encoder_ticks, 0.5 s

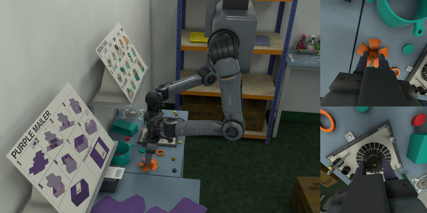R joints 5 -1 -31 82 -30 -85 -13, 374 -11 44, 0 1 -100, 96 -27 0, 48. L joints -18 8 -7 103 -7 -73 24, 362 235 44, 21 3 -98, 12 -99 0, 35. Torso joints 601. Base. Camera 101 1527 1134, 13 -85 -51, -99 -15 0
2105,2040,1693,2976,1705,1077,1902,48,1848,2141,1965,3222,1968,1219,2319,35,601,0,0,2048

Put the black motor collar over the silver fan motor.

2190,2061,1664,2905,1379,1129,1538,42,1849,2141,1965,3222,1968,1219,2319,35,600,0,0,2048
